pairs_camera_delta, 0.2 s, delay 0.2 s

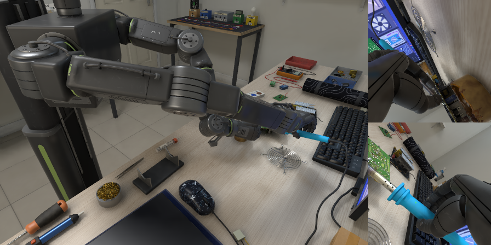R 389 33 739, 47 66 59, 61 -72 33, 16, tips 13 23 104, 17 51 105, 4 51 105, -10 50 102, -23 47 92. L 262 30 834, 54 -16 82, -81 -38 46, 6, tips 13 -26 104, 13 -53 105, 5 -37 63, -9 -34 55, -19 -34 49. Base. Camera 553, -1 -82 -57

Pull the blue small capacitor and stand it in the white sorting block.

R: position x=+0 y=+0 z=+0 rotation rx=+0.0 ry=+0.0 rz=+0.0 grip=-15 thumb thumb_x=-1 thumb_y=+14 thumb_z=-4 index index_x=+0 index_y=-8 index_z=-3 middle middle_x=-1 middle_y=-4 middle_z=-2 ring ring_x=+0 ring_y=-2 ring_z=-1 little little_x=+0 little_y=+0 little_z=+0 | L: position x=+10 y=+1 z=+19 grip=+1 index index_x=+0 index_y=-1 index_z=+0 middle middle_x=+0 middle_y=+0 middle_z=+0 ring ring_x=+0 ring_y=+0 ring_z=+0 little little_x=+0 little_y=+0 little_z=-1 | base forward=+0 left=+0 turn_left=+0.0
